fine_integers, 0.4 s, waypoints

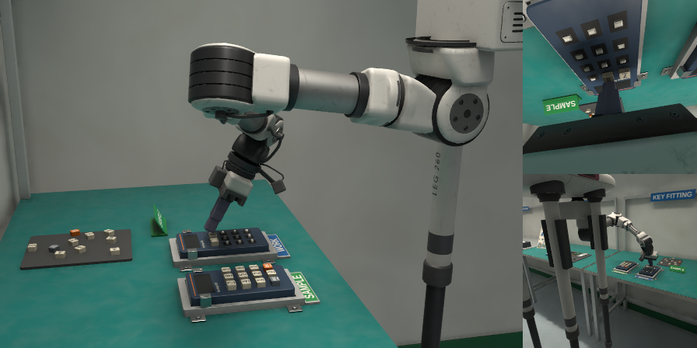R 538 -326 59, 47 -7 -88, 14 99 -1, 0. Base. Camera 844 863 508, -32 -91 -27, -94 33 0
53790,-32627,5888,1787,26448,-587,0,0,0,0

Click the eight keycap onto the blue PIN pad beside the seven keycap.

53794,-32621,5292,1772,26480,-549,5,57,43,-1
